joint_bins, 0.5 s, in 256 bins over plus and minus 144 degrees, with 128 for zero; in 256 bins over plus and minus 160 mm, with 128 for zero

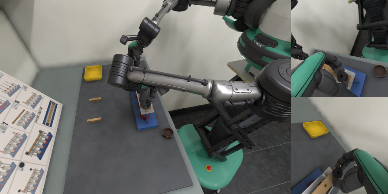R joints 97 39 -99 94 61 -104 123, 536 -227 159, 0 0 -100, 34 -94 0, 25, tips 15 27 124, 23 68 125, 6 67 125, -10 42 56, -22 42 51. L joints 88 13 -82 43 118 -97 -98, 538 50 161, 0 0 -100, 65 76 0, 26, tips 17 -25 125, 24 -66 125, 6 -66 125, -10 -42 56, -22 -41 51. Torso joints 312. Base. Camera 619 401 551, -15 -69 -71, -98 21 0

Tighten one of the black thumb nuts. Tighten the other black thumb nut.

130 144 126 141 122 156 89 98 128 123 128 128 132 128 128 132 128 128 127 131 128 127 130 130 147 122 161 119 161 179 91 128 132 128 128 125 128 128 124 128 128 128 128 128 128 128 128 128 128 128
